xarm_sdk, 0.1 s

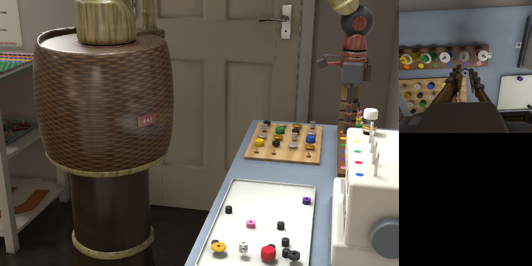R 531 432 127, 0 -1 -100, 56 -83 1, 18. Base. Camera 1300 -800 608, -70 63 -34, 67 74 -1
arm.set_servo_cartesian([531.2, 431.5, 126.7, 179.4, 0.3, 34.2])
arm.set_gripper_position(115)
base.move(0.0, 0.0, 0.0)

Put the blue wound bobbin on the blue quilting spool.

arm.set_servo_cartesian([529.3, 478.9, 137.4, 179.8, -0.1, 34.2])
arm.set_gripper_position(87)
base.move(0.0, 0.3, 0.0)
